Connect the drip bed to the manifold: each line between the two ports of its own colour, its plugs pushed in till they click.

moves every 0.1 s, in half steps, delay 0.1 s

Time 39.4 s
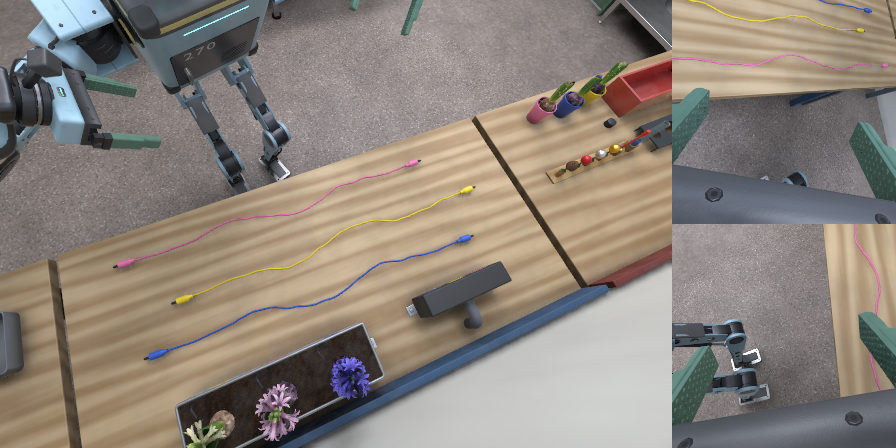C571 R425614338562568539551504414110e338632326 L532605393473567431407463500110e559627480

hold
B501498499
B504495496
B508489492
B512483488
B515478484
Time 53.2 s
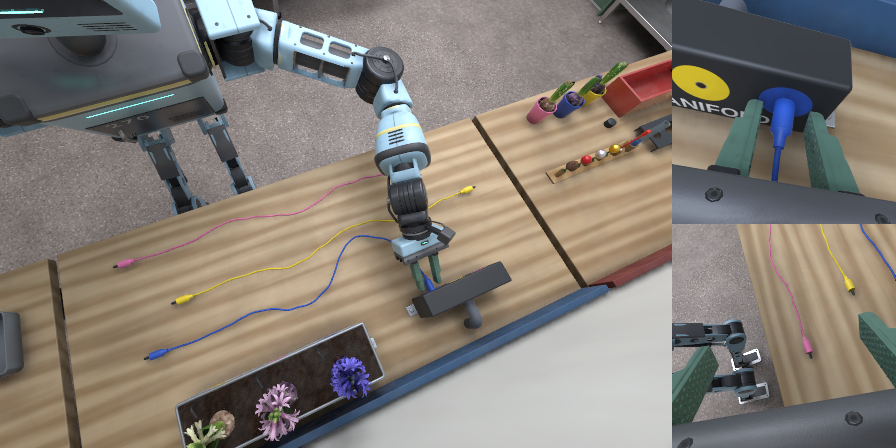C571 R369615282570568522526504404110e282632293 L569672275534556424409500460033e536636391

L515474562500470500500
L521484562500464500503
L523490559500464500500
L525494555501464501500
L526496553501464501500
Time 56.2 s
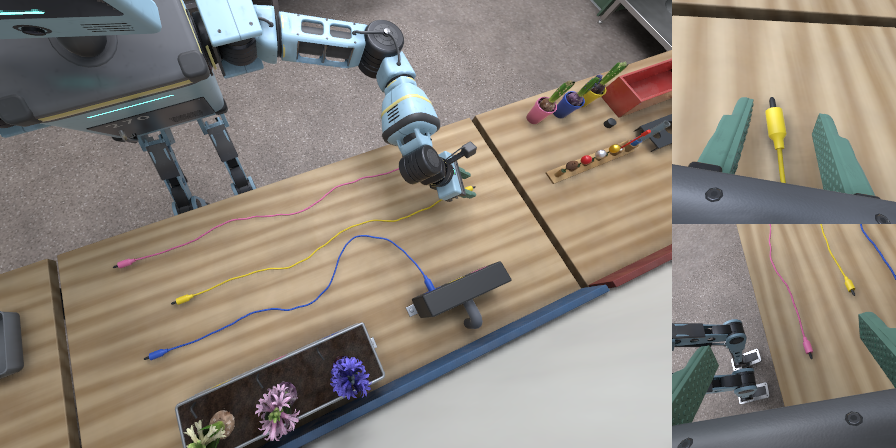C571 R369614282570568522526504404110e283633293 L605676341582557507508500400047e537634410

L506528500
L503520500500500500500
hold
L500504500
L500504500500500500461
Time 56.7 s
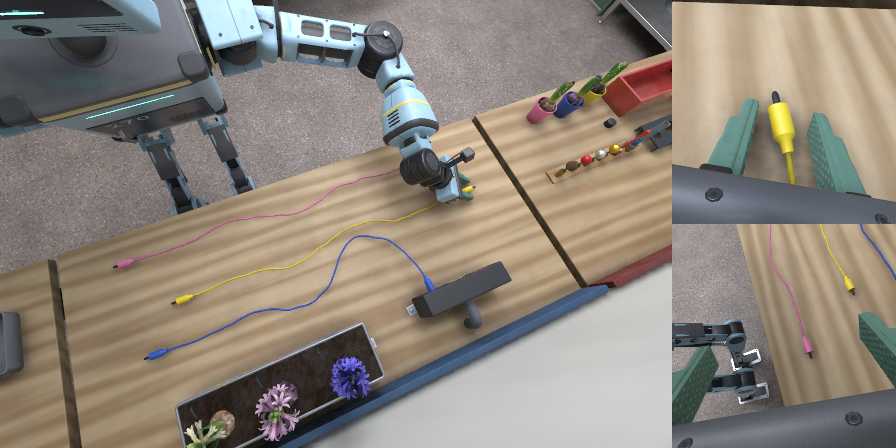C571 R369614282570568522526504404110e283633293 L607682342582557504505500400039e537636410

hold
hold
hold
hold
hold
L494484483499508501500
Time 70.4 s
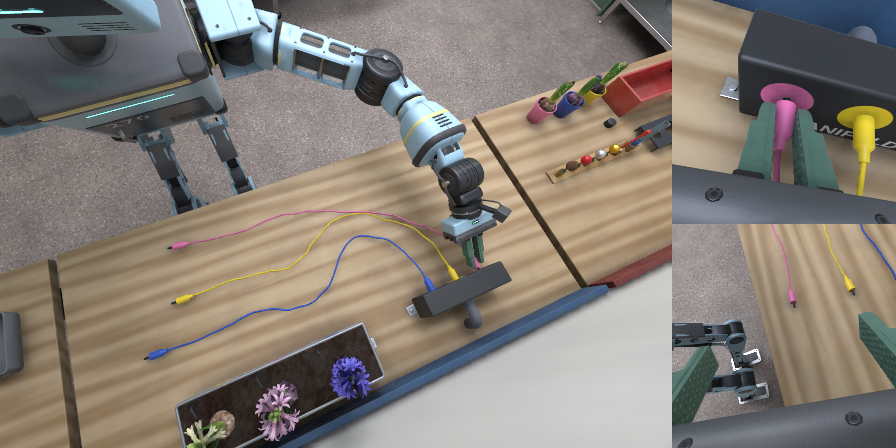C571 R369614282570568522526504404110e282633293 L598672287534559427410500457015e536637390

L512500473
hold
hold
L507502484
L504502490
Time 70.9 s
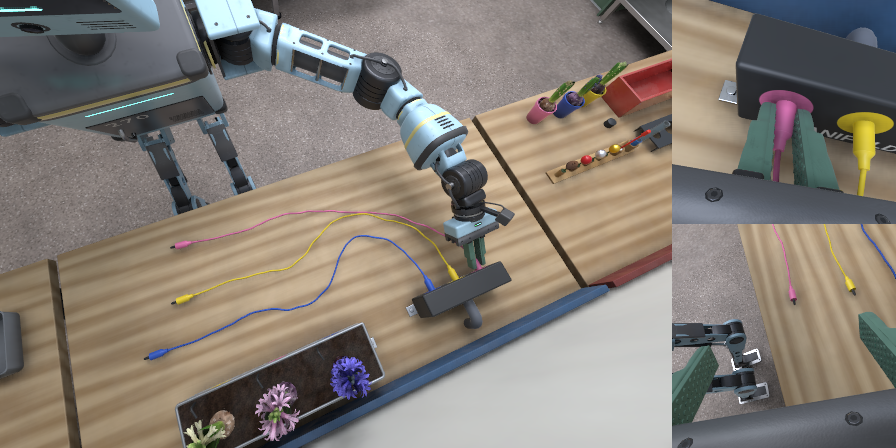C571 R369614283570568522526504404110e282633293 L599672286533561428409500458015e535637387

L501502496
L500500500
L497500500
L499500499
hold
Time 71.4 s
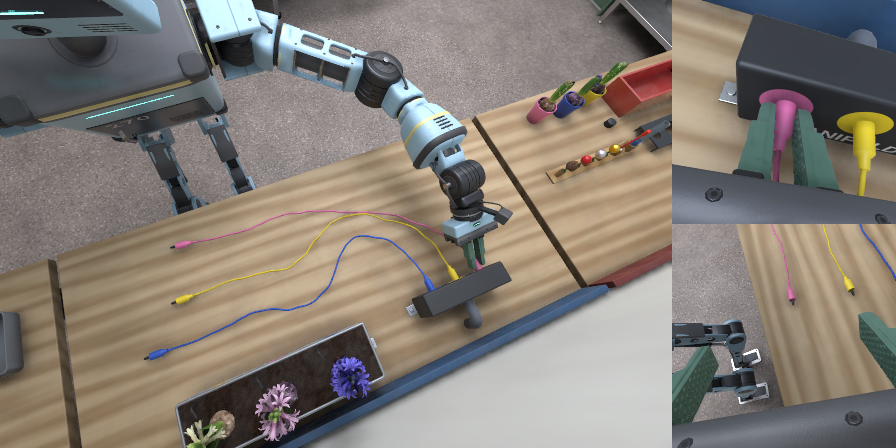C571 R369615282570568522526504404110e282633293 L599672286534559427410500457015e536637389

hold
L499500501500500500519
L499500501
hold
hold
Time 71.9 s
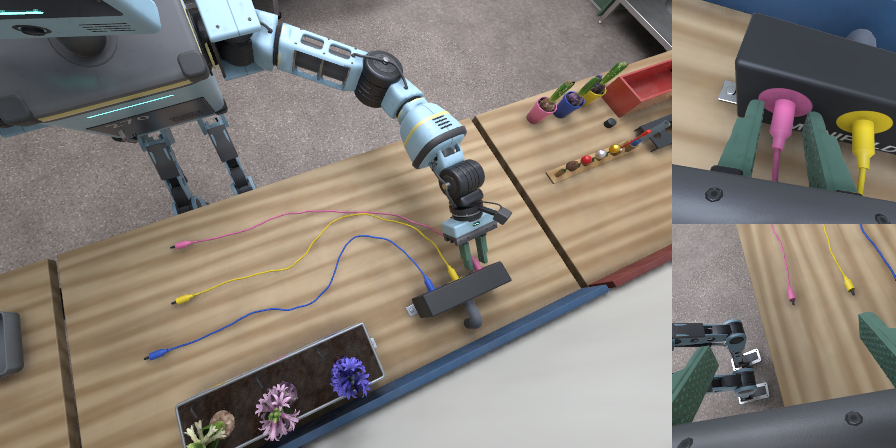C571 R369615282570568522526504404110e282633293 L598672286535559427410500457034e536638390

L497496500
L482476504
L461452509
L434446505
L409454496
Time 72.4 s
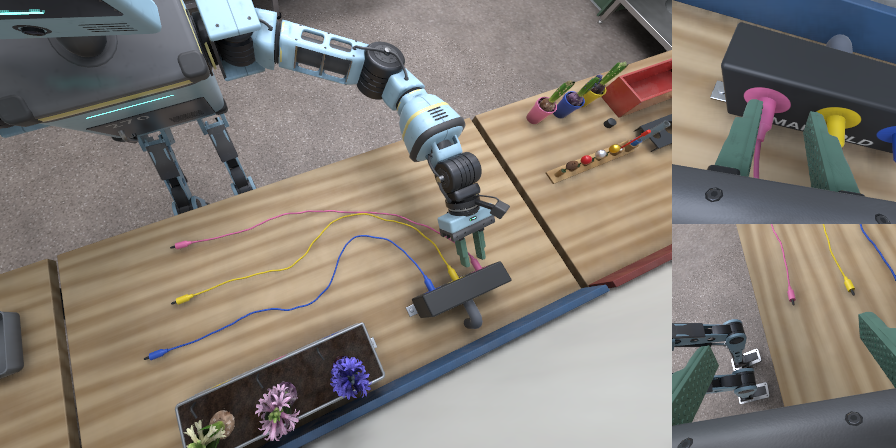C571 R369614282570568522526504404110e282633293 L592665288535559427410500457034e537635394

L398466487
L395476482500500500503
L395482479e500496500
L395486476500502503500e500494489
L391488475500510503500
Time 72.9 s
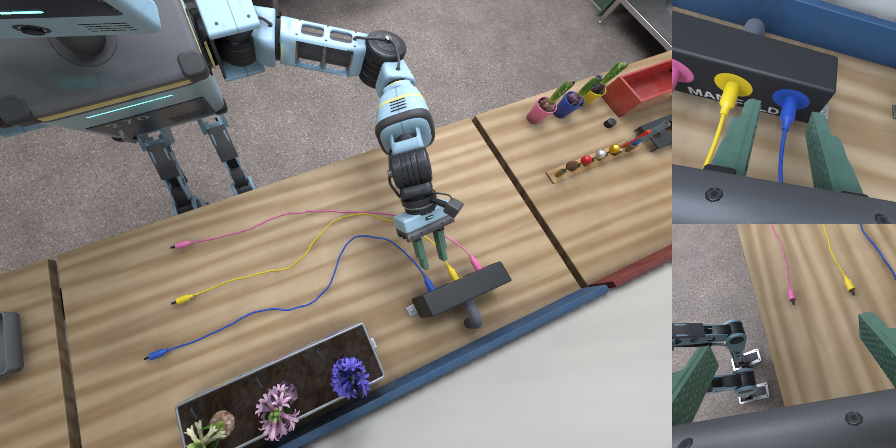C571 R369614282570568522526504404110e282633293 L564657283535559427410501457037e538633399

L389492473500516500500
L391494472500520500500
L389496470500524500504
L389498470500528500500e495502468
L388500472500530500500e494500463
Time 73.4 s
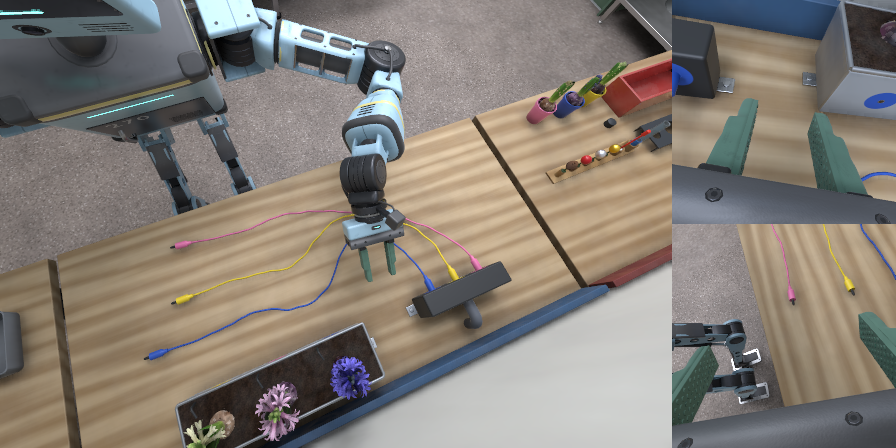C571 R369615282570568522526504404110e282633293 L534655275522559422404500473041e537634393

L388500472499530501500e492504462
L389502470499530501500e490508456
L388502469500532500500e488510455
L388504469500534500504e484508448
L389506470500534500500e482510449
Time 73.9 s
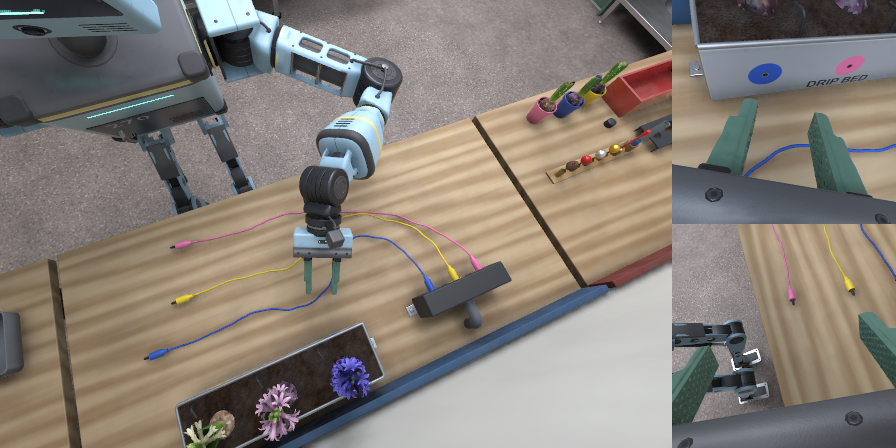C571 R369614282570568522526504404110e283633293 L503656266498559419400500503041e534635382

L389506470497534500500e478508445
L389508470497534500500e475506442
L389508470500532500500
L389510470500532500500
L391510469499532501503
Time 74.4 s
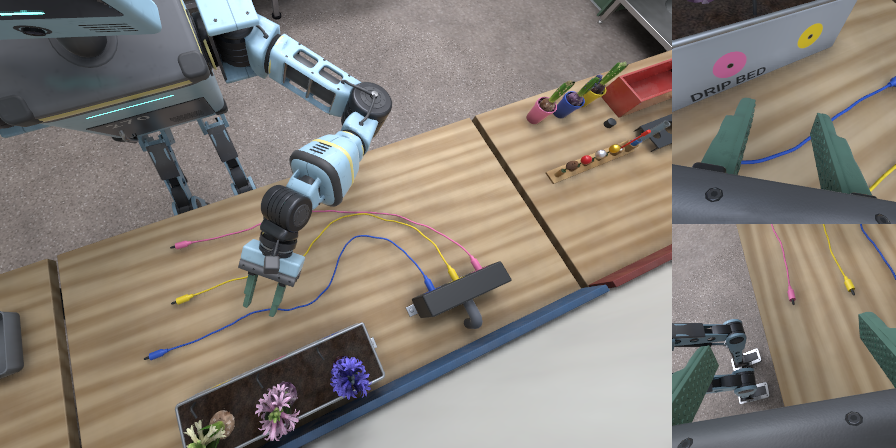C571 R369615282570568522526504404110e283633293 L472658257472558423406500534045e528637366

L392514470499532501500e457506438
L394516472500530500500
L392518470500530500500
L394520469499528501500
L398524467499524501500
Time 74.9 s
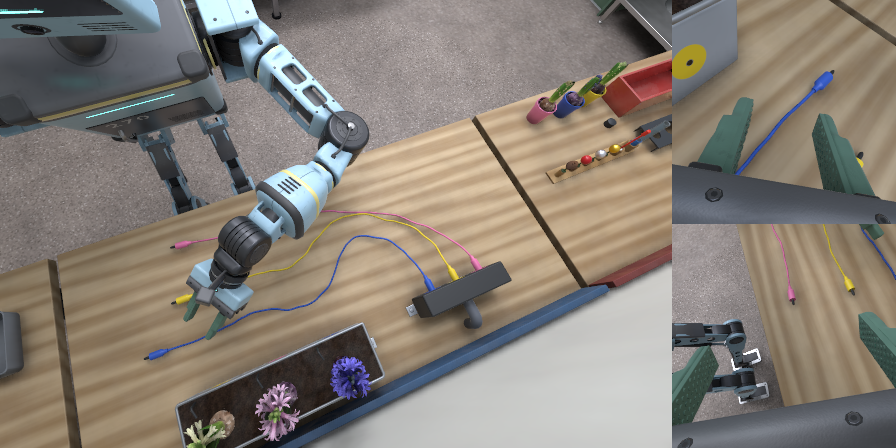C571 R369615282570568522526504404110e282632293 L442662249451558435420500560048e515640348

L405530469500522500500
L423532473500518500500
L445530477499514501500
L473518488
L491506497
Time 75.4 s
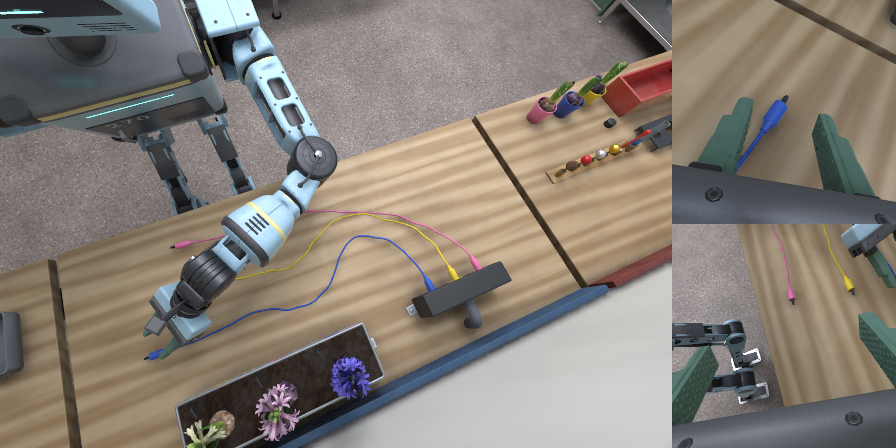C571 R369615282570568522526504404110e282632293 L421670241439557444432499573048e498645335

hold
hold
L496516490501502499500
L488530480
L486538478500504500500
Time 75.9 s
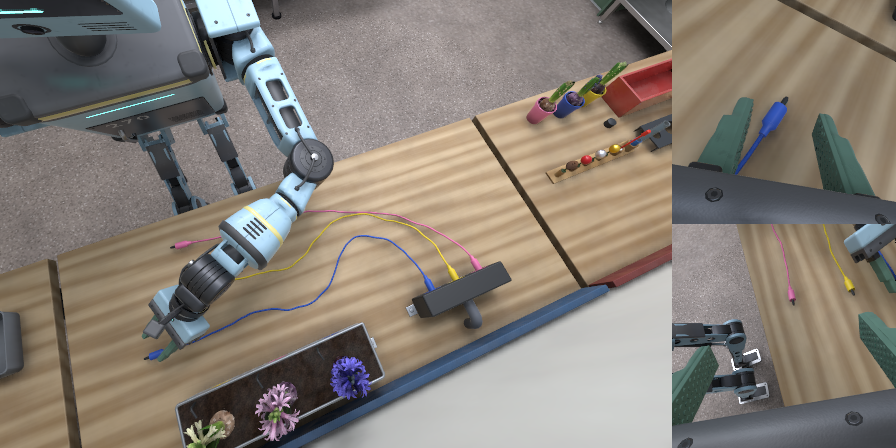C571 R369614282570568522526504404110e282632293 L420673239439557445433500574048e496646334

L487538479
L488536483
L491528489499500499492
L496522493
L496516496500500500500
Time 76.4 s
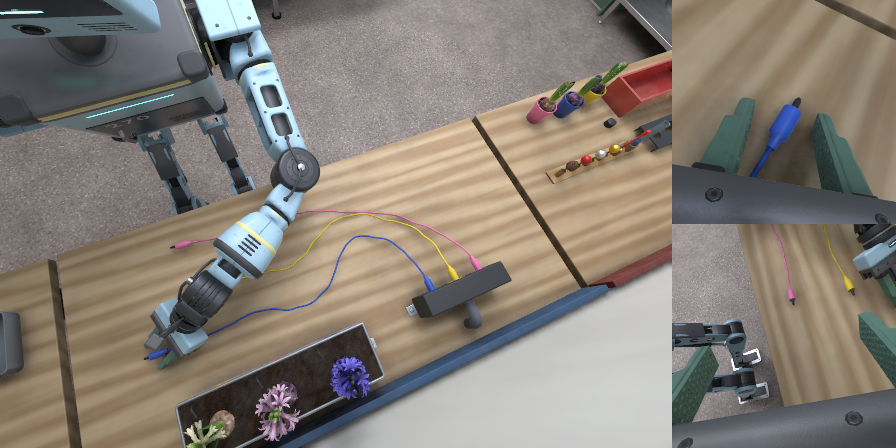C571 R369615282570568522526504404110e282632293 L416682235438557446434500575040e488650332

hold
L499506499
hold
L499506499500500500460
hold
hold
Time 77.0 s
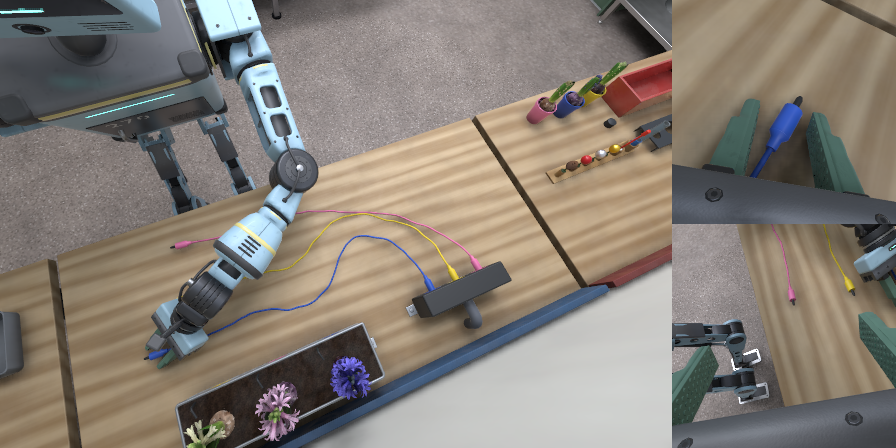C571 R369614282570568522526504404110e282632293 L416683235438557446434500575031e487651332

hold
hold
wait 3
L523484505501494499500
L550464512501488499500e553472515
L575454517500476500500
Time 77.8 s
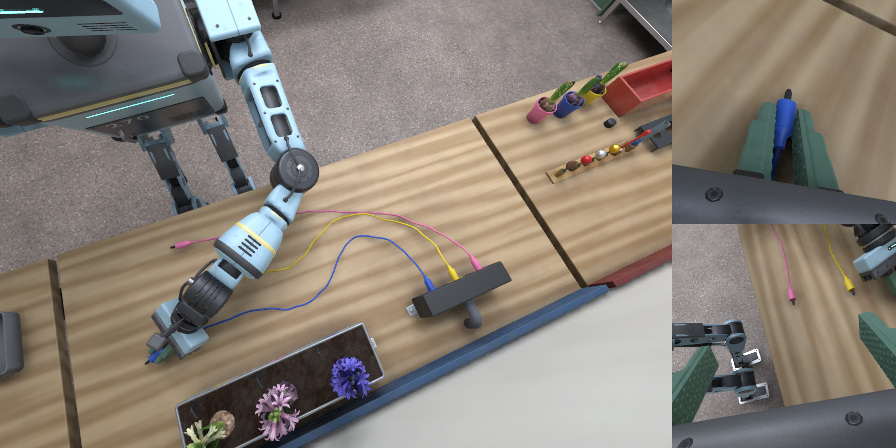C571 R369615282570568522526504404110e282632293 L418682235439557445433500574015e489651332

L588464521501468501500
L591472521501464501500
L588480519500462500500
L585484519500462500500
L584486520500462500500
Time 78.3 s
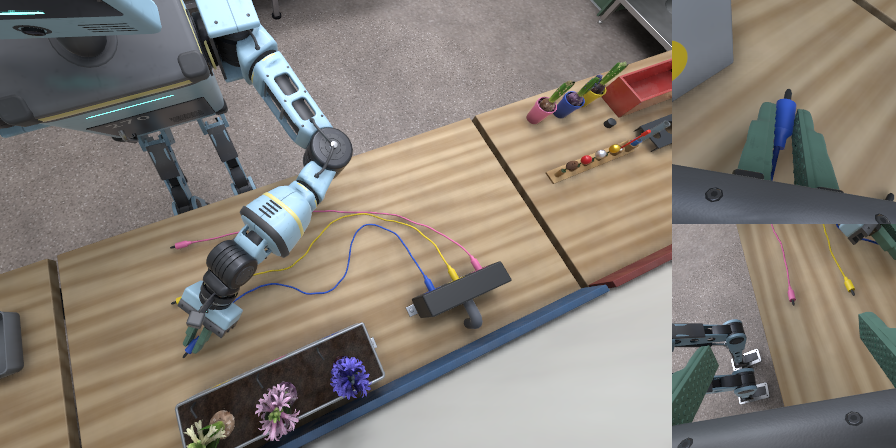C571 R369614282570568522526504404110e282633293 L441673240458557429414500551015e507645342

L581488517500460500500
L581490517501460501500
L581492517501462501500e524502529
L582490519500462500500e523498528
L581494520500462500500e520500525
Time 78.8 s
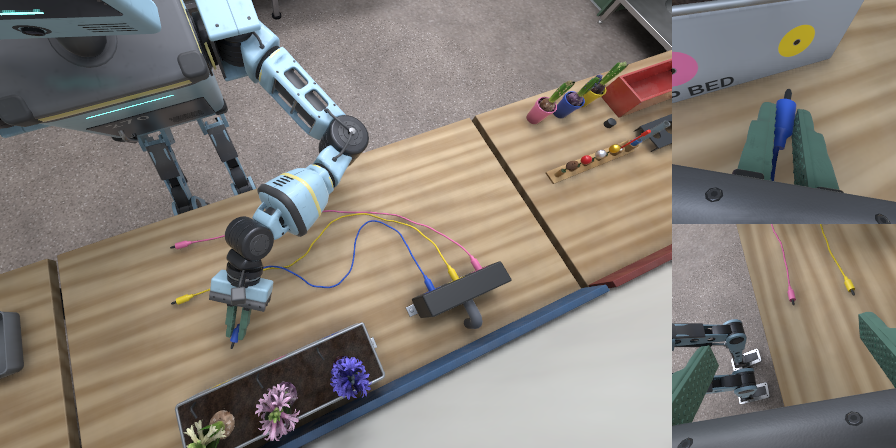C571 R369614282570568522526504404110e282633293 L464669246487557419401500516015e516647352

L584496520500462500500
L587496520500462500500
L591498521500462500500
L598502523501462499500e517498525
L598508523501464499500e517496525
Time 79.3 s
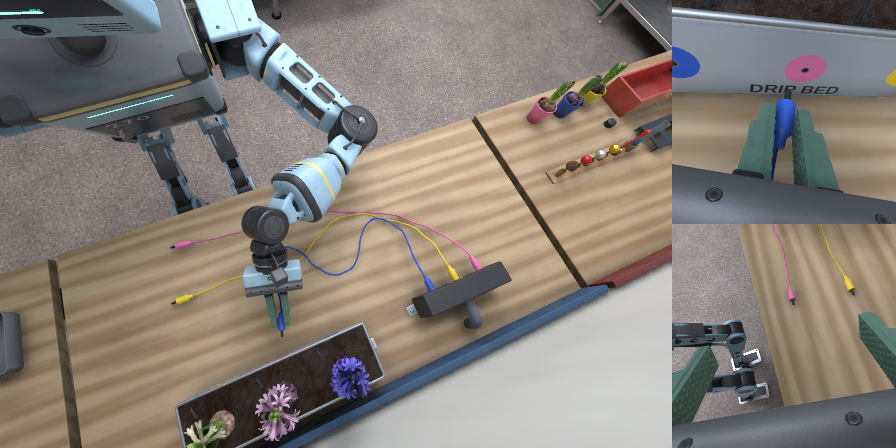C571 R369614282570568522526504404110e282633293 L488668252517557419402500479015e521648359

L582518513500472500500e513502521
L561528503500482500500
L531518500
hold
hold
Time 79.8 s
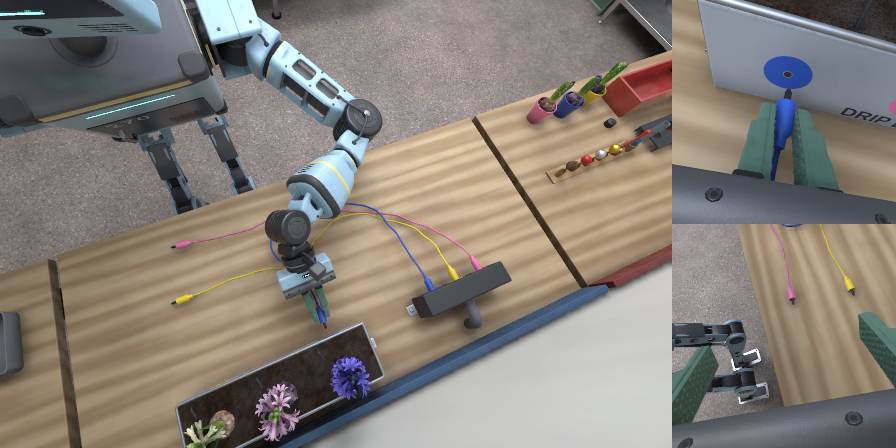C571 R369615282570568522526504404110e283633293 L507672255534557425409500459015e524648364

hold
L504502493
L508502486
L507500484
L506500489
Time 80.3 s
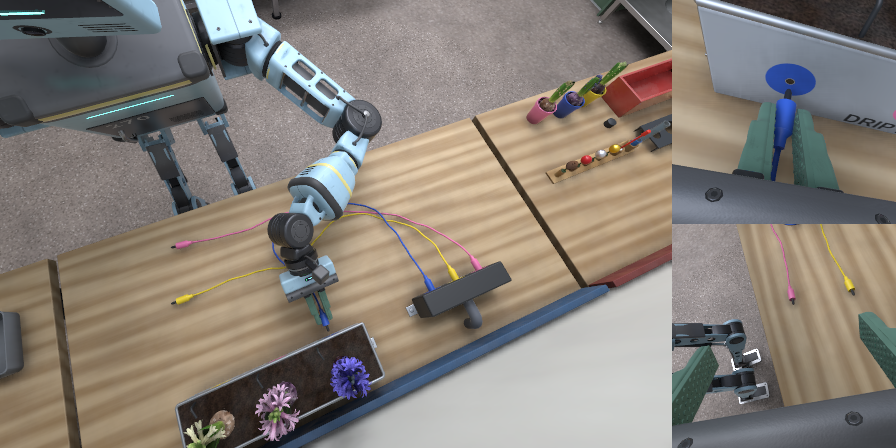C571 R369614282570568522526504404110e283633293 L508672254534557425409500459015e524648363

L504498490
L506498489
L504500487
L505500486
L507500482
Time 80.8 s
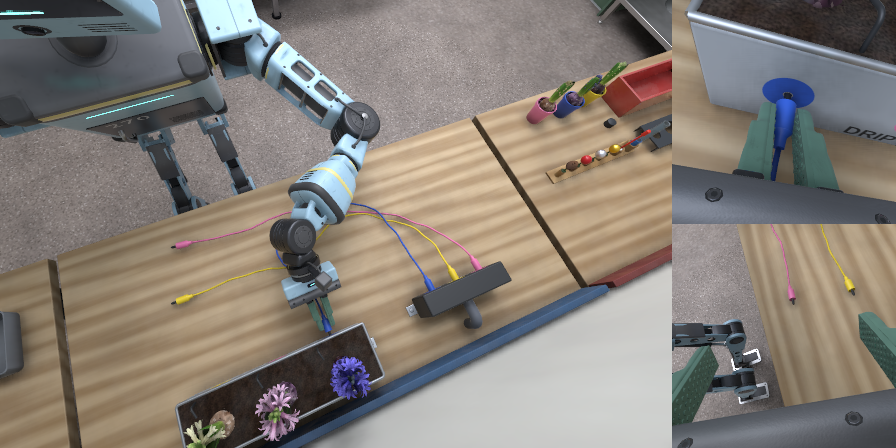C571 R369614282570568522526504404110e283633293 L509672251534557425409500459015e523648361

L510500479
L510500476
L510500476
hold
hold
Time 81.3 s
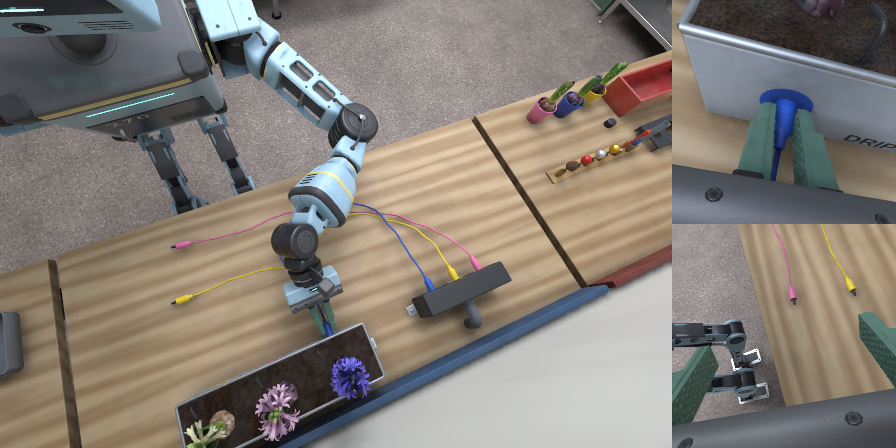C571 R369614283570568522526504404110e283633293 L510672249533558426409500459014e521648359

L508500486
L504500493
L501500499
L499500501
L497500503
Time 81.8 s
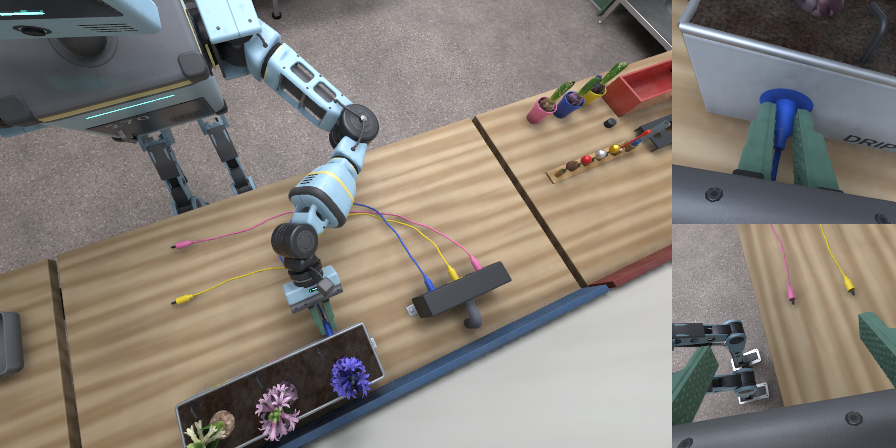C571 R369614282570568522526504404110e282633293 L510672249534557425409500459014e522648360

hold
hold
L497500503500500500519
hold
hold
hold
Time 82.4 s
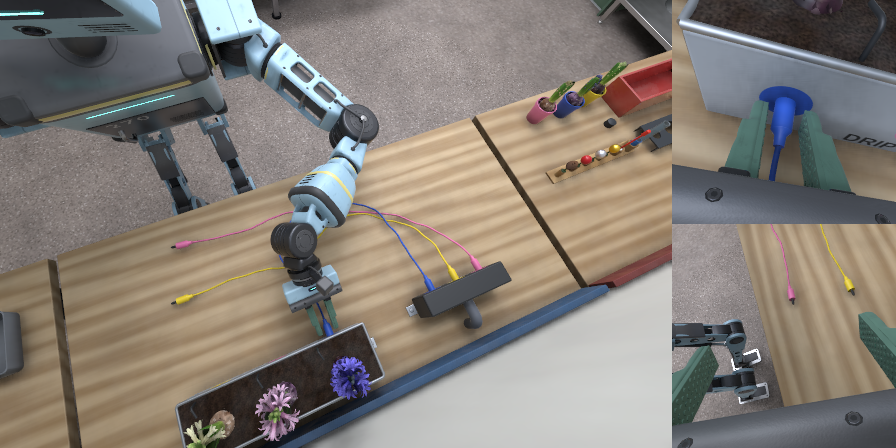C571 R369615282570568522526504404110e283633293 L510672249534557425409500459033e522648360

L492492511500502500500
L475478531500506500500
L453472549500514500500e522484529
L433478557501526501500
L423484559503534500503
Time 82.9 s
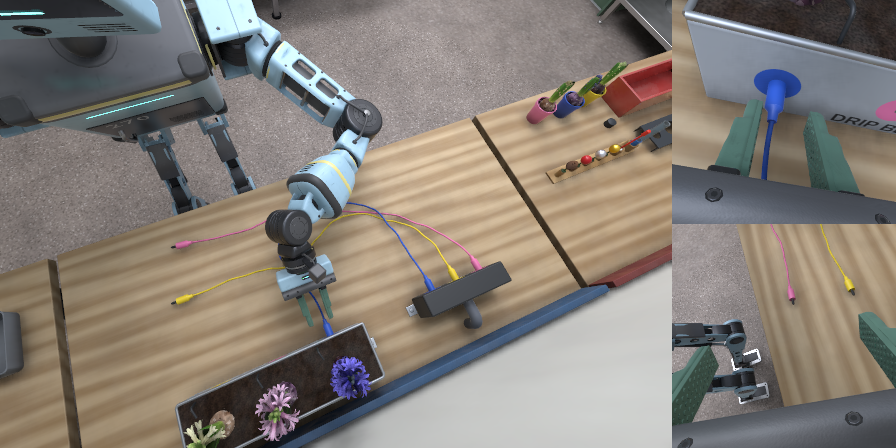C571 R369614282570568522526504404110e282633293 L504668255530557423407500464033e525647364

L422492555503536500500
L424494549501538501500
L427496546501538501500
L431498545503538500504e513488524
L433500543503538500500e513486521
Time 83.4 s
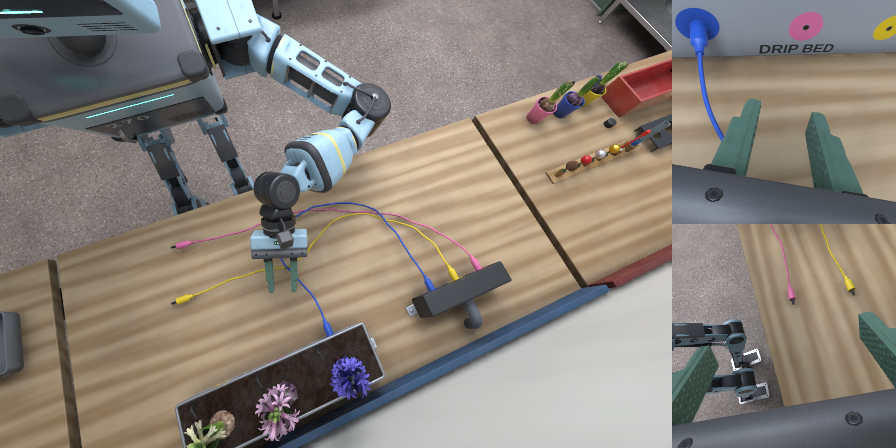C571 R369614282570568522526504404110e282632293 L483665270502558419400500497036e529645373

L431500542500536500503e510492518
L431502542500536500500e507492513
L434502542503538500500
L433502543503538500500
L431504542500536500504
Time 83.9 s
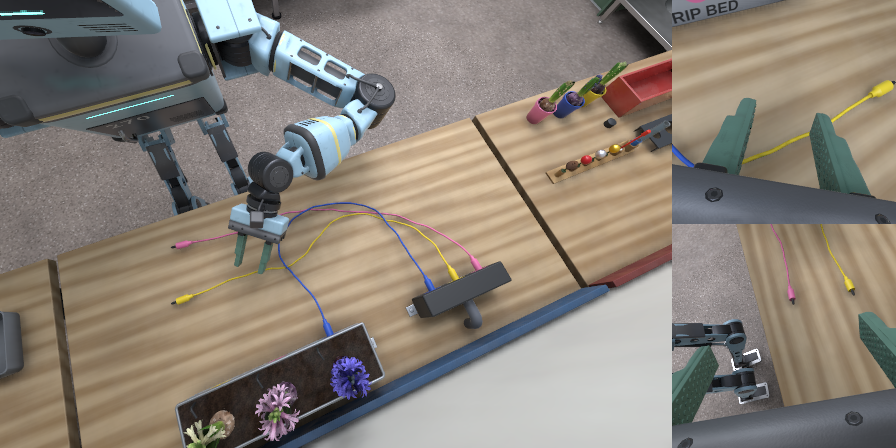C571 R369615282570568522526504404110e283633293 L464666282474559424405500532043e532642377

L431506542500536500500
L427506543501538499500
L426508545501538499500e494496483
L423510545503536500500e491496475
L417512545503536500500
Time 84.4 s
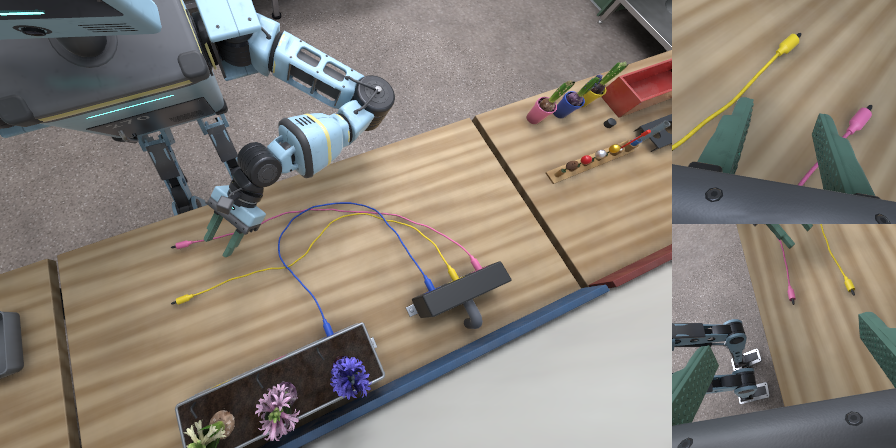C571 R369614282570568522526504404110e282633293 L444667293450560438422500563047e531642375

L423518539501532499500
L434522528500526500500
L455518515500518500500
L479508505
hold
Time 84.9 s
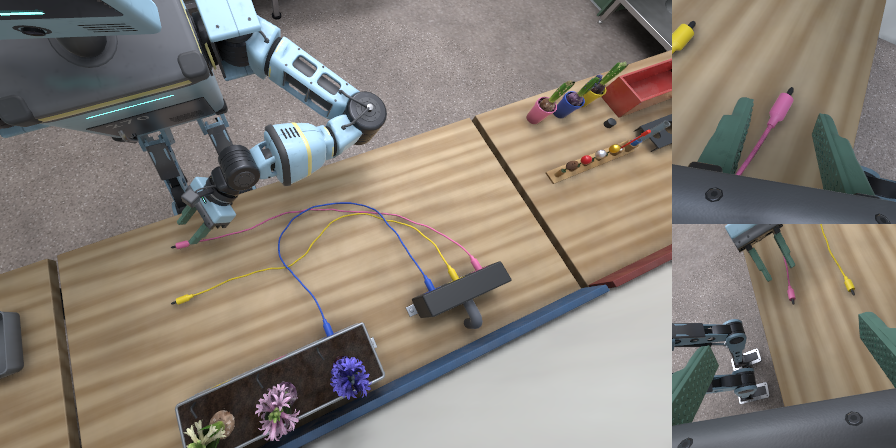C571 R369615282570568522526504404110e283633293 L425672302435561454442500581047e526646366

hold
hold
hold
L491512492500498500500
L483526483500496500500
L480534480500496500500
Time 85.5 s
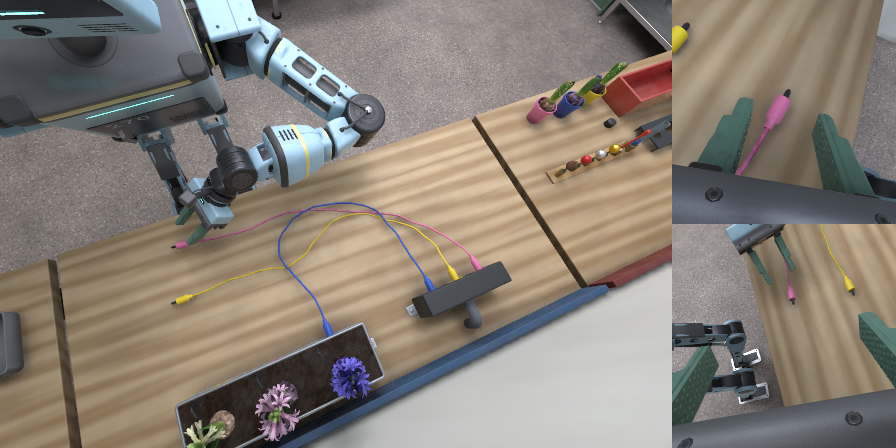C571 R369614282570568522526504404110e283633293 L424673301436561454442500581047e525647365

L481534482500496500500e480524483
L484530485500496500500e484518487
L490526490500498500492e490516493
L493520493e493512496
L496516496
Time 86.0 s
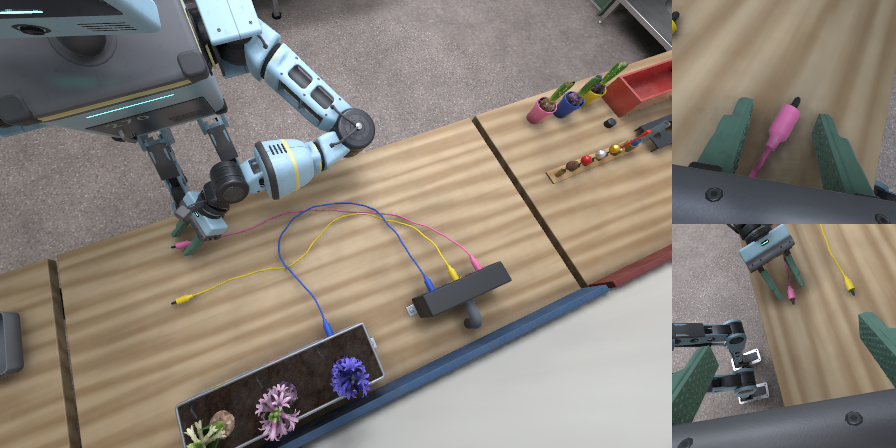C571 R369615282570568522526504404110e282633293 L420681297437561452439500580045e521653361

L499508499
L500506500500500500461
hold
hold
hold
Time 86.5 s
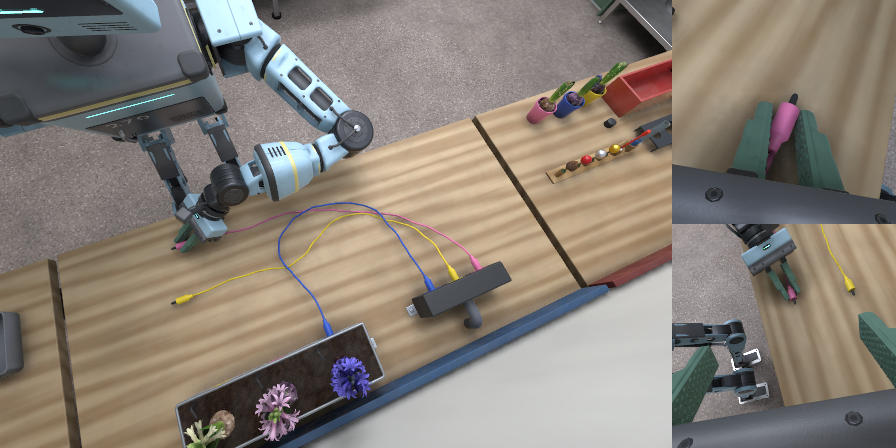C571 R369614282570568522526504404110e282632293 L419683297437561452440500580015e520654361

hold
hold
L517484483501492499500
L536464466501482499500
L552460453500474500500
